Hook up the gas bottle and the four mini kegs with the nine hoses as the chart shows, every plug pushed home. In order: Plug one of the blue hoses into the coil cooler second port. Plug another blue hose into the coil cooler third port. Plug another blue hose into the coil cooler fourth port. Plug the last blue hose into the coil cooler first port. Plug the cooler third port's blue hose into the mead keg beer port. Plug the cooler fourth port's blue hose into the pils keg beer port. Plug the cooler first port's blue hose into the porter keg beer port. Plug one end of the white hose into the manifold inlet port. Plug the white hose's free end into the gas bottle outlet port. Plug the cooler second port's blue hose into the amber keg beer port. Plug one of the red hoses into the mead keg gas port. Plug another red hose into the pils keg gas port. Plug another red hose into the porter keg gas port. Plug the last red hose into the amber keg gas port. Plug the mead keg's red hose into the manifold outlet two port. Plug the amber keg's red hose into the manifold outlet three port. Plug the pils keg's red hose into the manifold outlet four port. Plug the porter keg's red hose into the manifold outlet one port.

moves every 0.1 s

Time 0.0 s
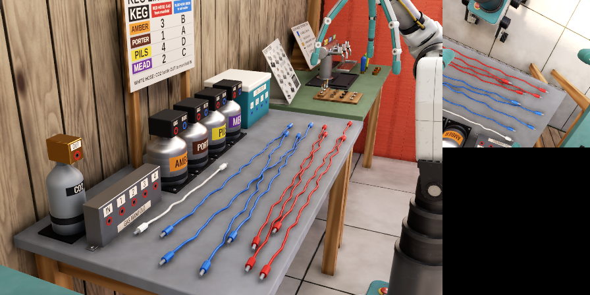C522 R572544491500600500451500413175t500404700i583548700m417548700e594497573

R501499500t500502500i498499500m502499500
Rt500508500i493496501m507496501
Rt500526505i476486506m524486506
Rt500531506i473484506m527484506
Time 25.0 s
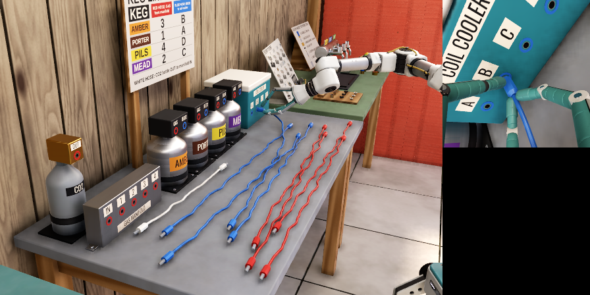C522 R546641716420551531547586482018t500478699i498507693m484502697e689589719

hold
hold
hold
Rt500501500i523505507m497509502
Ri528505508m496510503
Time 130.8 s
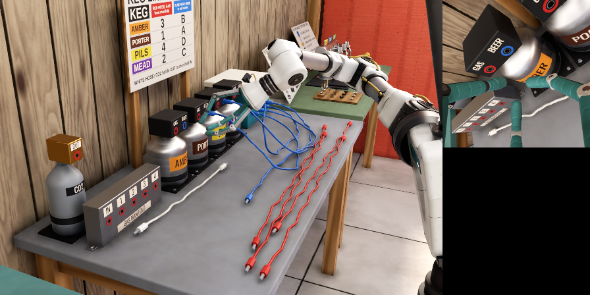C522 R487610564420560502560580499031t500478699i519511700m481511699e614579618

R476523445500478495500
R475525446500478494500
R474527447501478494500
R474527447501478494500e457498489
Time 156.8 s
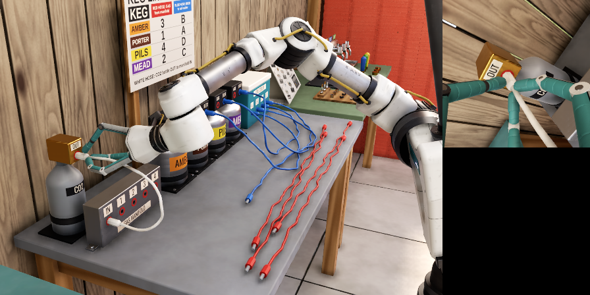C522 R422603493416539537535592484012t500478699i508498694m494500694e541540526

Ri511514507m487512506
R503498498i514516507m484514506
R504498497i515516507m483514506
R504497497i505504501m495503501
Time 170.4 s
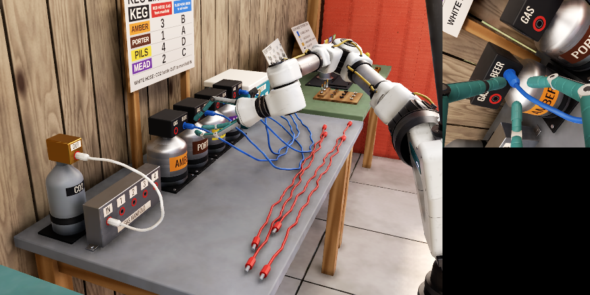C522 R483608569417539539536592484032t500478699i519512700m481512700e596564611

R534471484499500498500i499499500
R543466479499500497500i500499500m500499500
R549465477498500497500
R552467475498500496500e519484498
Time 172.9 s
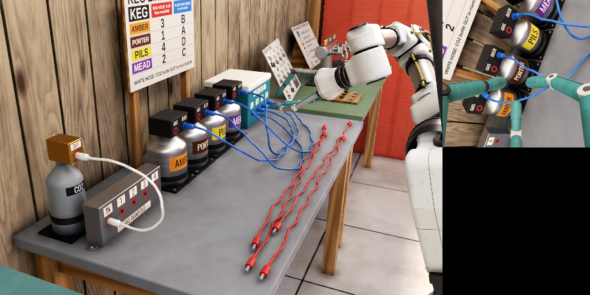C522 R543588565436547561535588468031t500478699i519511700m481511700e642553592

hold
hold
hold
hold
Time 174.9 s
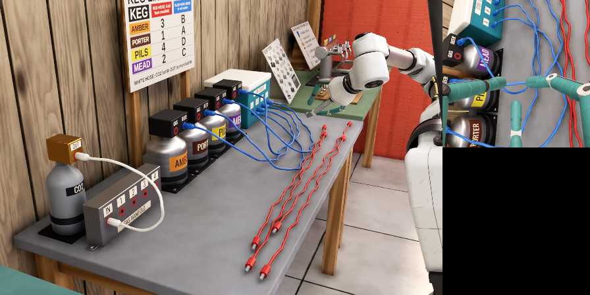C522 R572605597467559574524581446031t500478699i519511700m481511700e666576593

R539524544495517497500
R540523545495517498500
R540523545495517498500
R539523545494517499500
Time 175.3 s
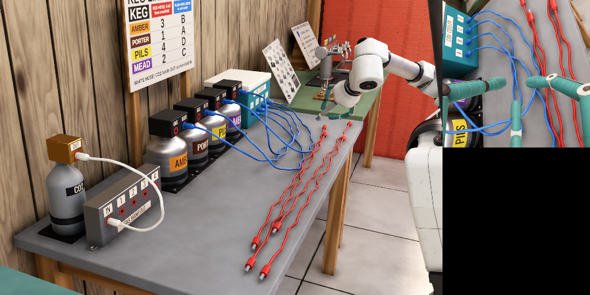C522 R586613612483565574515576437031t500478699i519511700m481511700e678588589

R539524544494517499500e528531484
R539524545494517499500e523529484
R539524545495517499500
R538524545495517500500
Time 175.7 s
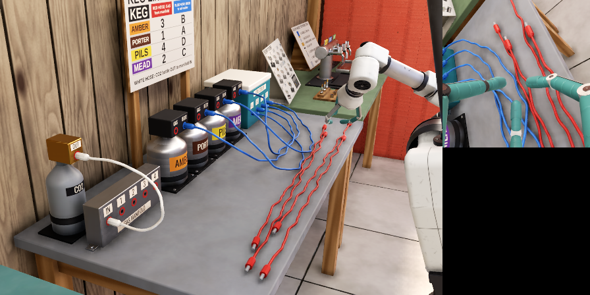C522 R600622628498570571502572430031t500478699i519511700m481511700e686596585

R537525543495516500500
R533524540495515500500
R529521534496513500500
R523517526e509510492
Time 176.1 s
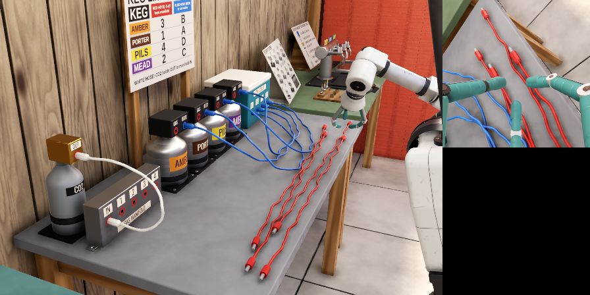C522 R611631641509574567490567427031t500478699i519511700m481511700e690600581

R517513519499505501500e507511493
R510508511
hold
hold
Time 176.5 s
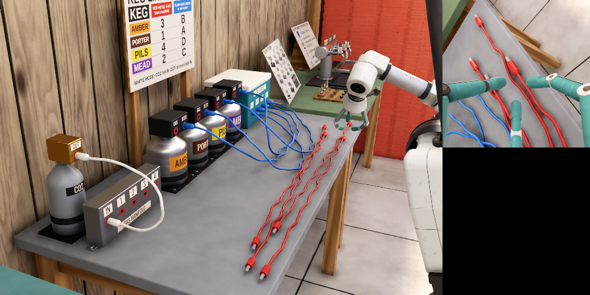C522 R615634645510575566488567426031t500478699i519511700m481511700e692603580

hold
hold
hold
Ri493496500m507496500
hold
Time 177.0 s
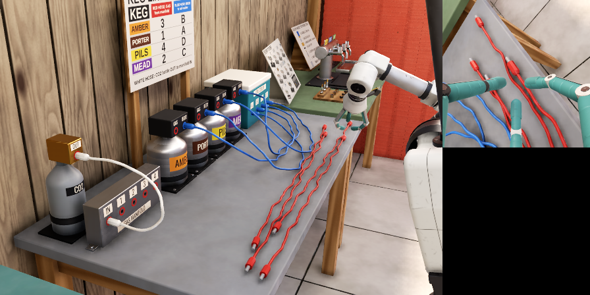C522 R615634645510574566488567427025t500478699i515509700m485509700e692603579

hold
Ri498499500m502499500
hold
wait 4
R500503517
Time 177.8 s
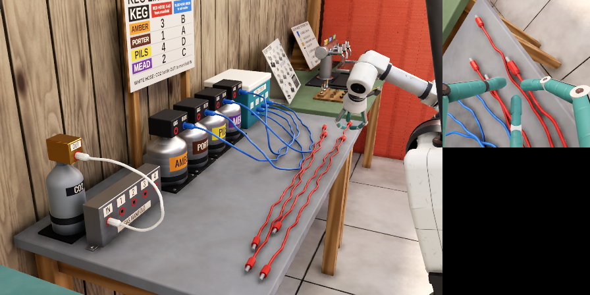C522 R615634645510574566488567427020t500478699i512507700m488507700e692603579

R501508535
R501512544500500499500
R501515540
R501526526
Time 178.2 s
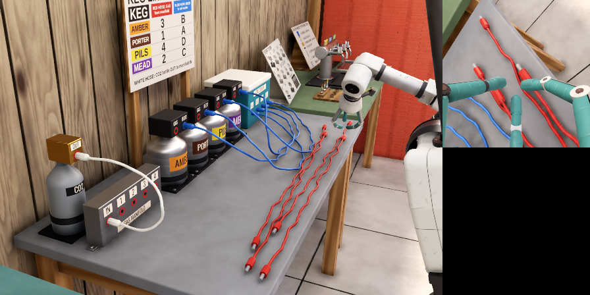C522 R615638658511575565488566426020t500478699i512507700m488507700e690601581

R500538513e502504498
R501542503
R501536500
R500524498
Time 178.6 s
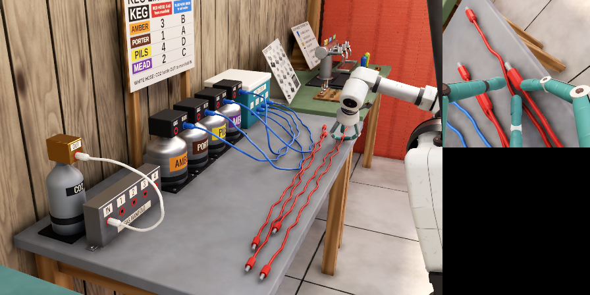C522 R615651660511574566488567426020t500478699i512507700m488507700e691602581

R500514498
hold
hold
hold
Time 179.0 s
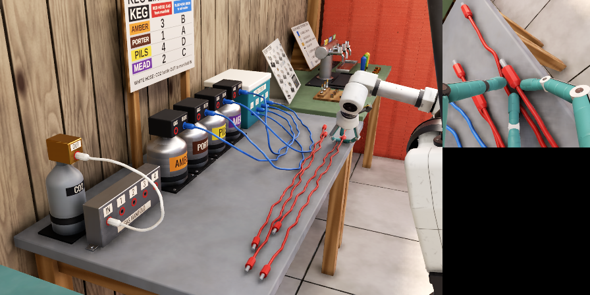C522 R614653660511574566488567427017t500478699i512506699m490502698e691602580

hold
Ri499502500
Ri491496498m517494492
Ri476488489
hold
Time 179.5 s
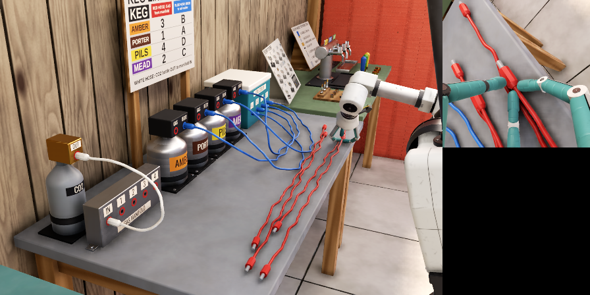C522 R615654660511574566488567426012t500478699i508502698m493498695e691602580

hold
Ri480493491
hold
R500498499
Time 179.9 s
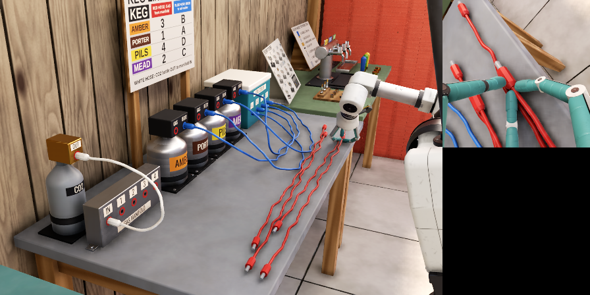C522 R615654660511574566488567426012t500477700i507500697m493497695e691602580

hold
hold
hold
R498490498
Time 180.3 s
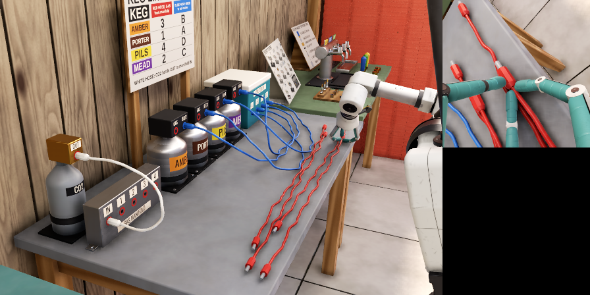C522 R615654660511574566488567426012t500477700i507500697m493497695e691602580

R496480497501499500500
R489468494501494500500
R482460491502488500500e499501500
R474455489502482500500e499502500
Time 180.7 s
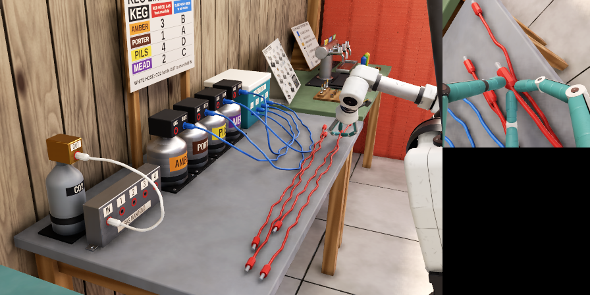C522 R612646659507574567493567427012t500477700i507500697m493497695e691601581

R468454487502479500500e499502501
R463455486502477500500
R460457486503476500500
R457459486503476501500
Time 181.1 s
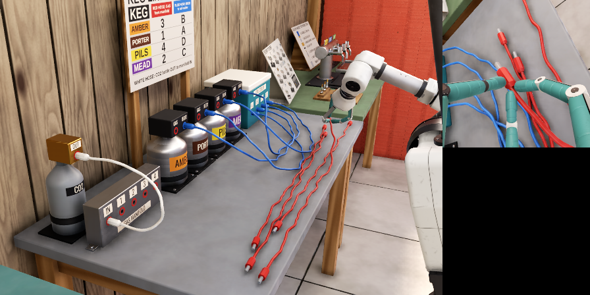C522 R599632655491572568511569428012t500477700i507500697m493497695e689601582

R455461487503476501500
R454463488502476501500
R452466489502476501500
R451468490502476502500
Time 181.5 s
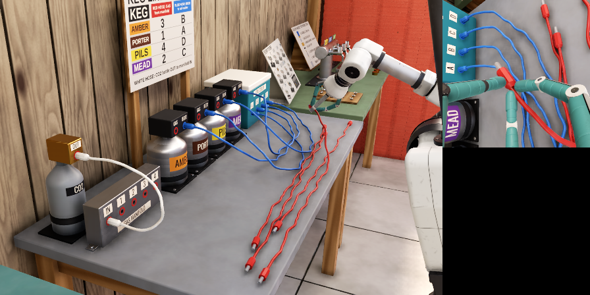C522 R583620652472571565529571436012t500477700i507500697m493497695e686596584

R449471491503476502500
R447474493503476502500
R446477495502476502500
R444481497502476502500
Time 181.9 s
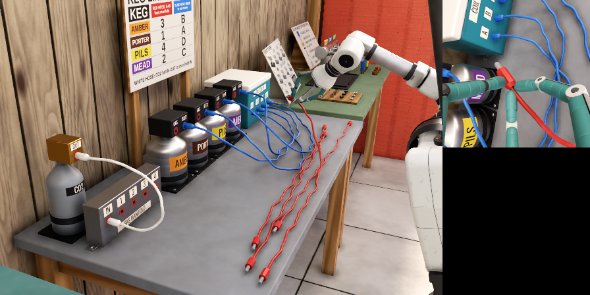C522 R564612649454569557544573447012t500477700i507500697m493497695e680590588

R443485500502476503500
R443492503502477503500
R444497507502477503500
R450503509502479503500
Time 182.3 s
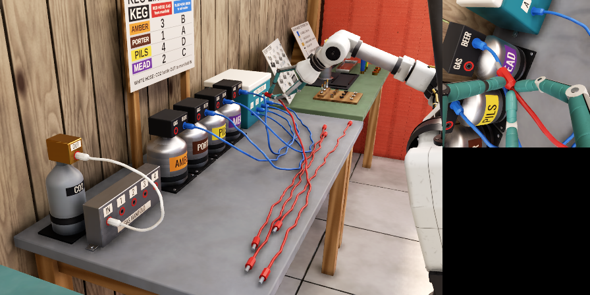C522 R544608649439567543555575462012t500477700i507500697m493497695e670584592

R457506511501482503500
R467508510501487502500e478492508
R476508508501492502500e482493506
R486505504501496501500
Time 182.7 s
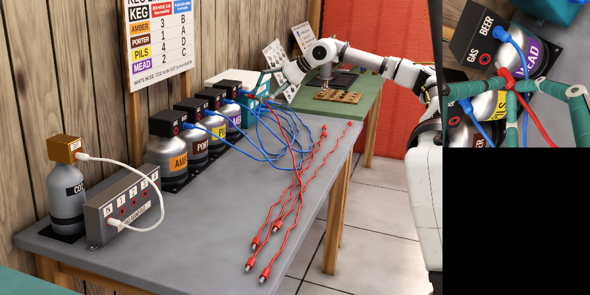C522 R531611652431565533559576472012t500477700i507500697m493497695e662581595

hold
R498499500
hold
hold
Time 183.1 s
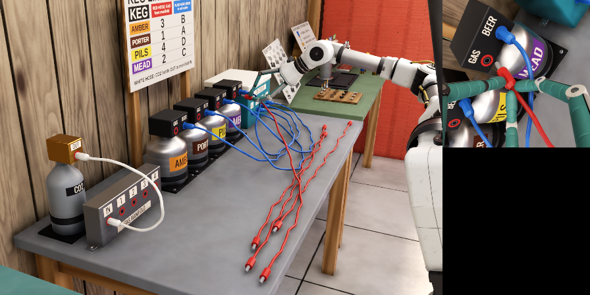C522 R529612653431564532559576473012t500477700i507500697m493497695e661581595

hold
hold
hold
hold
hold
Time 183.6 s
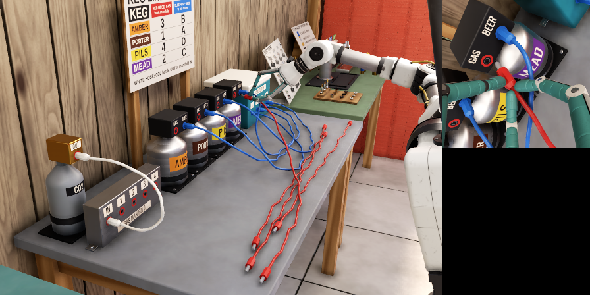C522 R529612653431565532559576473012t500477700i507500697m493496695e661581595

R498497501499494498500
R495495503498489495500
R493493506498485494500
R492493506498484494500
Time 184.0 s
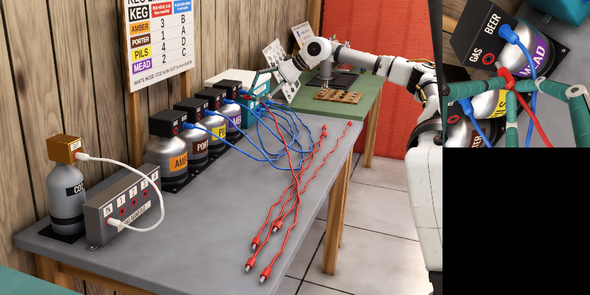C522 R528612654431568524564573478012t500477700i507500697m493496695e657579596

R492493505499488496500
R492495503
R494497501
hold
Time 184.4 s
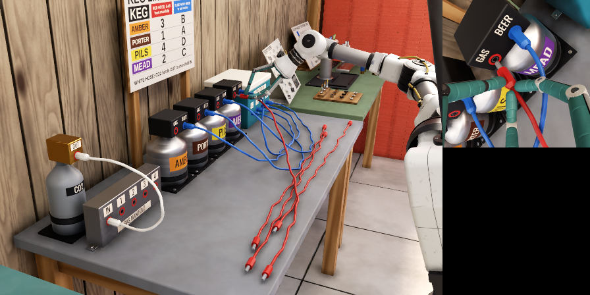C522 R525611655431571516569571484012t500477700i507500697m493496695e651577598

R499498499500500500500
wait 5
R501498498
hold
hold
hold
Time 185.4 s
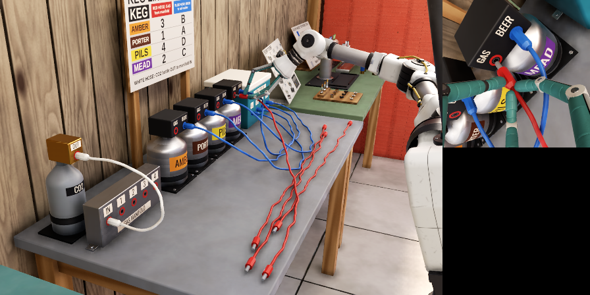C522 R525610655431571516569571484012t500477700i507500697m493496695e650577598

R500498499
R498498500
R496498501
R493497501
R492497502500500501500
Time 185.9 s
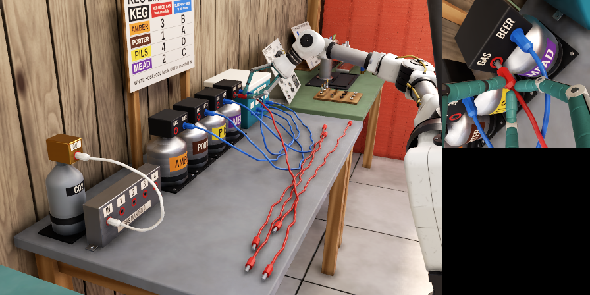C522 R524610656431571516569571484012t500477700i507500697m493496695e649577598

R492498502502503507500
R492500502504506513500
R491501502506508519500i480492490
R487501502507509521500
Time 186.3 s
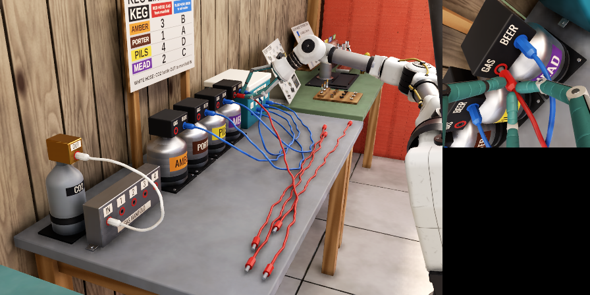C522 R522610658425562522560578483011t500478699i506502697m492498695e653580597

R483501504507509522500m518498494
R479498505507509521500m524496492
R478498505506506516500m525495492
R480498505
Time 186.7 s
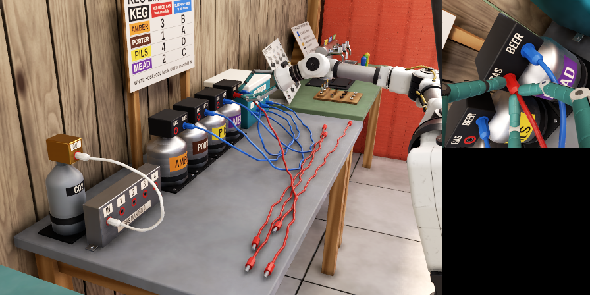C522 R518609659416544533541590484015t500478699i505507696m490504695e659585596

R481497506
R483498505501501503500
R492499500i482484493
R500501496
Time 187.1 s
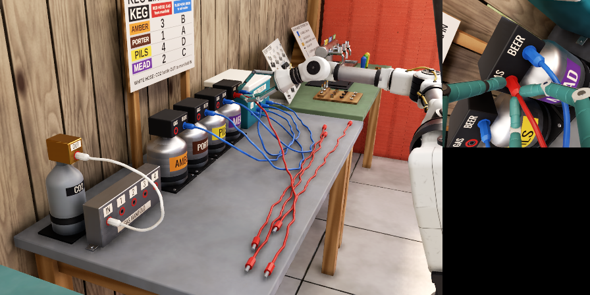C522 R518609659416541534538591485016t500478699i505508695m488505696e659585596

R506502494
R508501493
R507499494i479489492m525496491
Ri479492492m525499491
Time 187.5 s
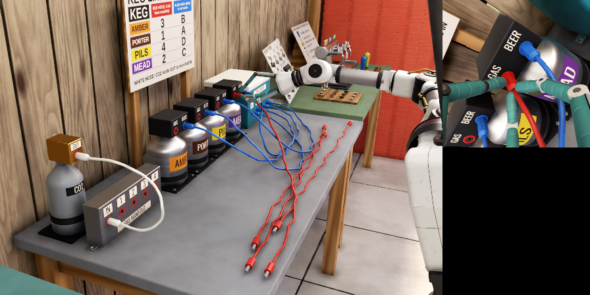C522 R519611658415540535537592485012t500478699i507501696m492498697e662586595

Ri478493491
Ri477493490m525500490
hold
Ri476493490m526500489
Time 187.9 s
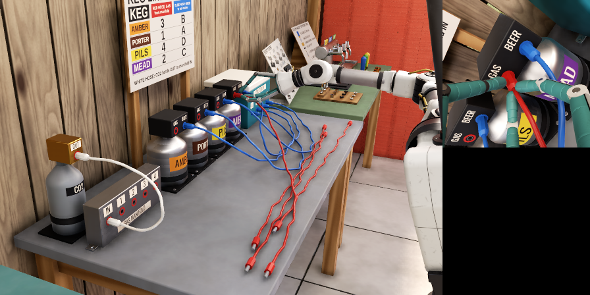C522 R519611658415540535537592485012t500478699i507501697m492498697e663587595

Ri514511503m488514503
R504498497i516513503m485517503
R505498496i517514503m484517503
R505498497i511511502m495503501
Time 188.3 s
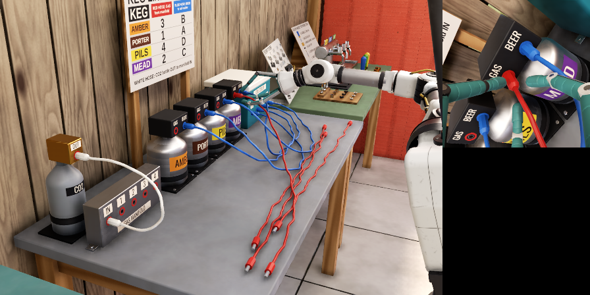C522 R521610658415539535537592486036t500478699i521511700m477516700e664587595

R507496496m502497500
R513491495m504495499
R525488495500502500500i502504501
R538487497499504499500i501502501
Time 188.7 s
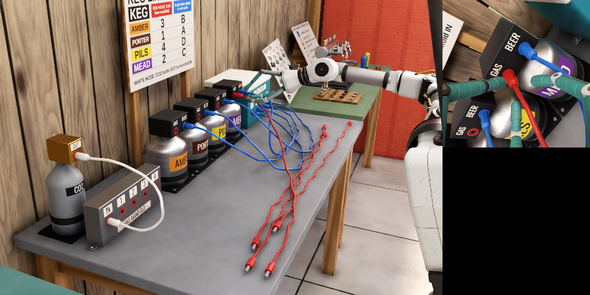C522 R526608657415540536537592485035t500478699i523516701m481511699e667587594

R550489500498509497500i500501500
R557492503497515496500i499499499
R560498506497520494500i498498499e531513484
R561501510497523494500i497497499e526514485
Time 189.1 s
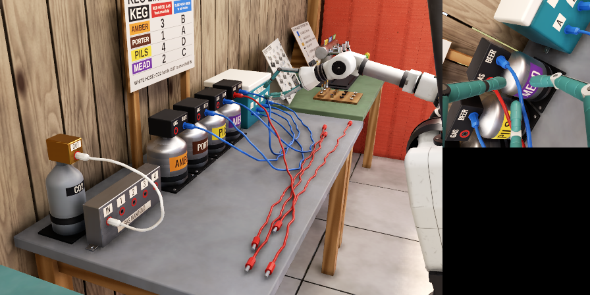C522 R545607659424544548538590476034t500478699i522514700m481511699e679591589

R561505513496524494500i496496500e522513486
R560507514495524494500e518511488
R560508515495524494500e515509489
R558511516494525494500e511508492
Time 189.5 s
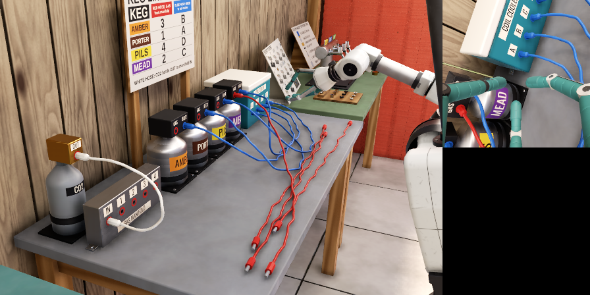C522 R565610665442552563535586462031t500478699i519511700m481511699e686595584

R557513517494525495500e509508493
R557515518494525495500
R557516519493524496500
R556517520493524496500
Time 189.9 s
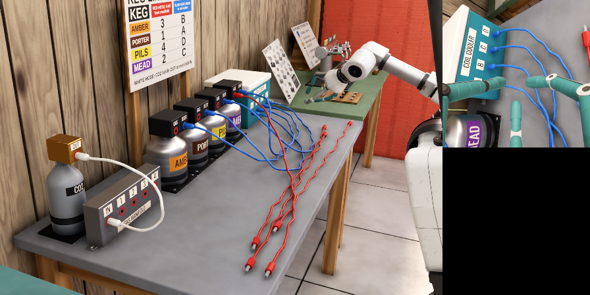C522 R586616673464559572526581447030t500478699i518511700m481511699e689597582

R555518521493524496500
R554519521493524497500
R554520522493524498500
R554522523493524498500
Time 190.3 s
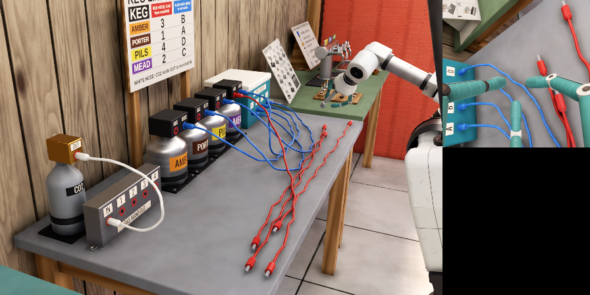C522 R605624680485566574512575435030t500478699i518511700m481511699e690597581

R553524524493524498500e494498503
R550526525492524499500e491498506
R546526525493523500500
R539526523494521500500
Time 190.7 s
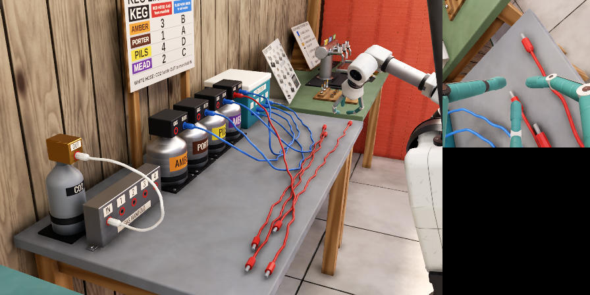C522 R623633689505572569494569428030t500478699i518511700m481511699e689597583

R531525519496516500500
R521522515
R513516510499504500500
hold
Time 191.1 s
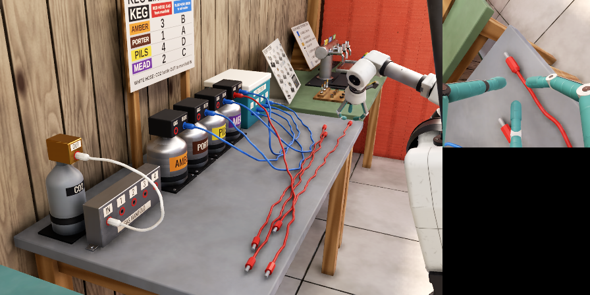C522 R630641694512574566486567427030t500478699i518511700m481511699e687595584

R503503501
hold
hold
hold
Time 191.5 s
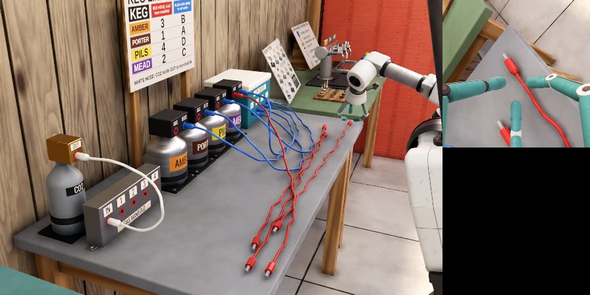C522 R630641694512574566486567427030t500478699i518511700m481511699e687595584

R502506511
R505514523
R506521529
R506522526
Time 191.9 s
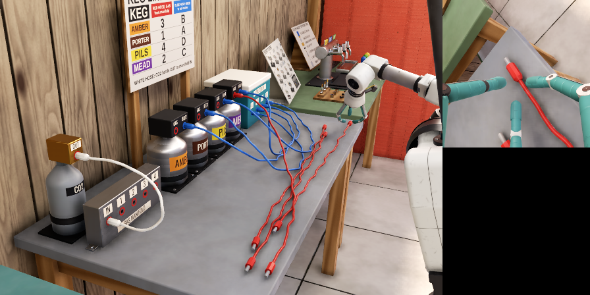C522 R632647701513575565486566427030t500478699i518511700m481511699e684594586

R505520517
R503517509
R502513503
R500509500
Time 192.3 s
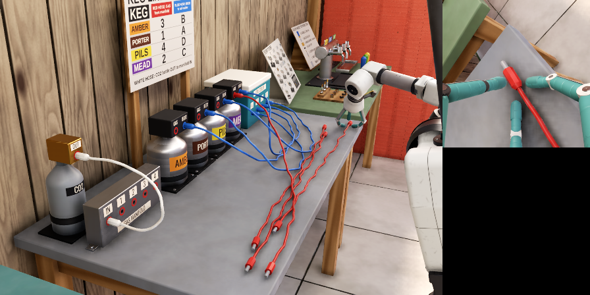C522 R633652705512574566486567427030t500478699i518510699m481510699e681593587

hold
Ri500502500m500501501
Rm500502501
Ri500504500m500503501
Ri500505501
Rm499505502
